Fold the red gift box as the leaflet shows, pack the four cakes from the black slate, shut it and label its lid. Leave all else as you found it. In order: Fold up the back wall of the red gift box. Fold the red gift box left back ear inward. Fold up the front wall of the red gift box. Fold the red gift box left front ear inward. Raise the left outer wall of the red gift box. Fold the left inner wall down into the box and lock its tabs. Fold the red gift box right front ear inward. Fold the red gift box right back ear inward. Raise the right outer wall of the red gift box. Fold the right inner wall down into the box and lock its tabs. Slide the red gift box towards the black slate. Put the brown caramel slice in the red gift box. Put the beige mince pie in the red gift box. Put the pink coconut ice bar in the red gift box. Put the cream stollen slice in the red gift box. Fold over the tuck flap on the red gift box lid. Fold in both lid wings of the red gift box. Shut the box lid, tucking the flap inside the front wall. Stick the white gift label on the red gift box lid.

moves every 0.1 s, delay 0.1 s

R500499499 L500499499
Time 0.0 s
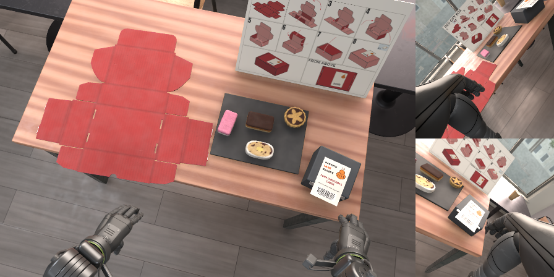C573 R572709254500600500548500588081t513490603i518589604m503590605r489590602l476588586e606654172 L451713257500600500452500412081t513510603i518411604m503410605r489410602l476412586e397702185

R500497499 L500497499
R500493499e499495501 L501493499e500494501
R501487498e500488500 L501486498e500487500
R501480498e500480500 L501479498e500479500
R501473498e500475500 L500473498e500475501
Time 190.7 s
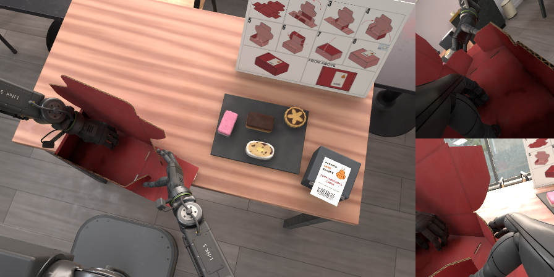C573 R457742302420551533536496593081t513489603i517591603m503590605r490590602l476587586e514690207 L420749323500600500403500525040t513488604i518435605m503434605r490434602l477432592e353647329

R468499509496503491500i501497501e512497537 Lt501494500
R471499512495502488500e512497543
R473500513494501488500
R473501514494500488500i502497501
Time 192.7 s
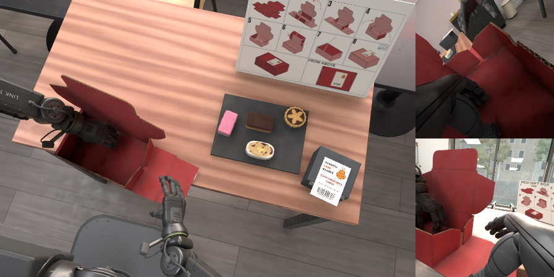C573 R465734279449571548529461587081t513490603i518589604m503590605r490590602l476587586e527665206 L420749323500600500403500525040t512487605i517434606m503434605r490434602l477432592e352647328

R499499497
Lm500502501
Li501497500
hold
hold
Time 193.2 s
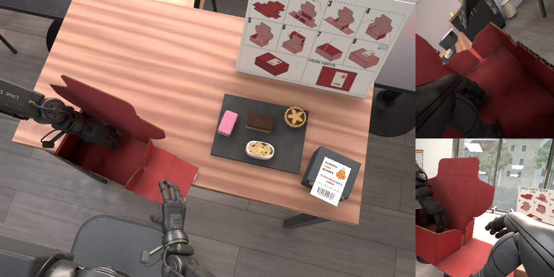C573 R465734278449570549528459587081t513490603i517589604m503590605r490590602l476587586e527664206 L420749323500600501403500525041t513487605i517434605m503434605r490434602l477432592e353647329

Lt501493499
hold
hold
hold
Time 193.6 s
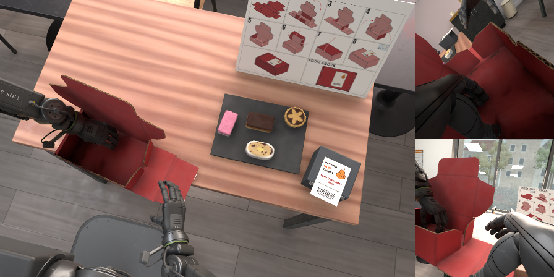C573 R465734278449570549528460587081t513490603i517589604m503590605r490590602l476587586e527664206 L420749323500600501403500525041t513488604i518434605m504434605r490434602l477432592e353647329

Lt501492499
Li500498501
hold
hold
Lt500495500
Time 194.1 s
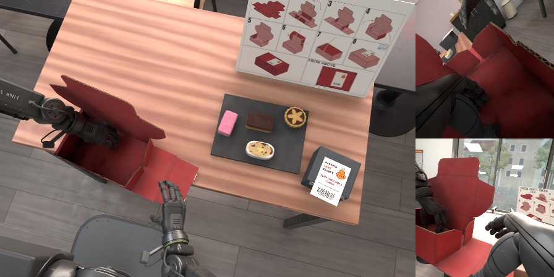C573 R465734278449570550528459587081t513490603i517589604m503590605r490590602l476587586e527664206 L420749323501600500403501525036t513484604i518435605m503435605r490434602l477432592e352648328

Lt500497500m499500501
hold
Lt500498500
Lt500499500
Lt500500501
hold
Lt499501501m500499501
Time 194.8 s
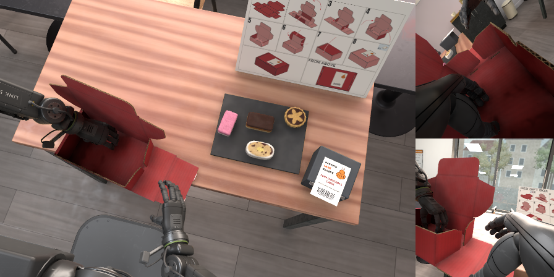C573 R465734278449570550528459587081t513490603i517589604m503590605r490590602l476587586e527664206 L420749323501600500403501525036t513483604i517435606m503435605r490434602l477432592e352648328

Lt499502501i501498500
Lt499503501
hold
Lt499504500
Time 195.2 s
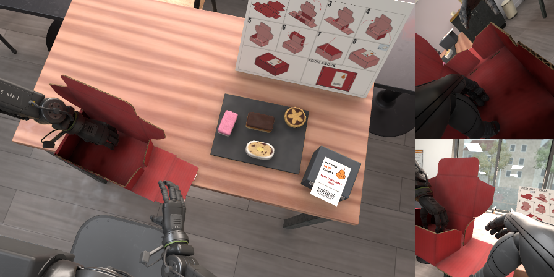C573 R465734278449570550528459587081t513490603i517589604m503590605r490590602l476587586e527664206 L420749323500600500403500525036t513483605i518435605m503435605r490434602l477432592e353647329

Lt499505500m499499500
Lt499506500
hold
Lt499506501m500498501
